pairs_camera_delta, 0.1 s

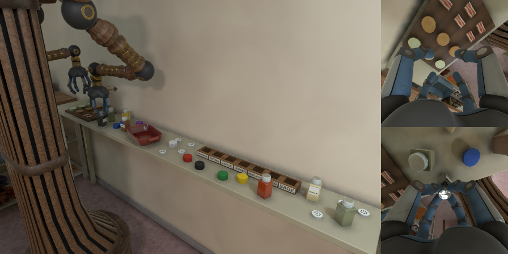R -593 -99 1714, -1 92 38, -28 36 -89, 27, tips 0 -23 179, 23 0 178, 0 24 179, -24 0 179. L -812 -270 1918, 0 92 39, 77 25 -59, 75, tips 0 47 179, 47 0 179, 0 -47 179, -47 0 179. Base. Camera 1531, 1 -92 -39

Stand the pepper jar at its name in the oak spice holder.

R: position x=+0 y=-3 z=-2 grip=-15 thumb thumb_x=+0 thumb_y=+12 thumb_z=-6 index index_x=-17 index_y=+0 index_z=-9 middle middle_x=+0 middle_y=-18 middle_z=-10 ring ring_x=+18 ring_y=+0 ring_z=-9 | L: position x=+0 y=+0 z=+0 thumb thumb_x=+0 thumb_y=+0 thumb_z=+0 index index_x=+0 index_y=+0 index_z=+0 middle middle_x=+0 middle_y=+0 middle_z=+0 ring ring_x=+0 ring_y=+0 ring_z=+0 | base forward=+0 left=+0 turn_left=+0.0
